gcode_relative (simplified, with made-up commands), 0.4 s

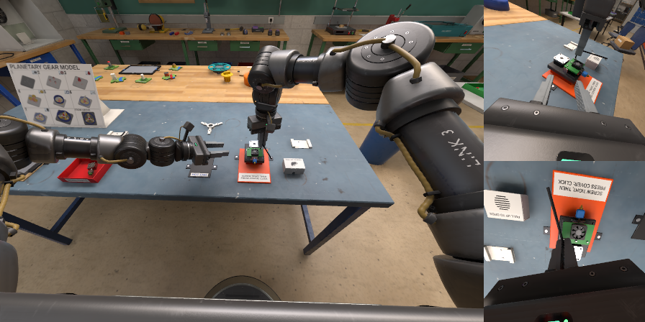R 612 -64 98, -1 0 -100, -33 94 0, 3. L 575 86 100, 44 -83 -34, -89 -46 0, 42. Base. Head 1 48. Camera 130 2 521, 67 2 -74, 3 -100 0

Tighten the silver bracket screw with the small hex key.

T1 G91 G1 X1.4 Y-1.3 Z2.5 A0.1 B0.0 C32.8 S0.0
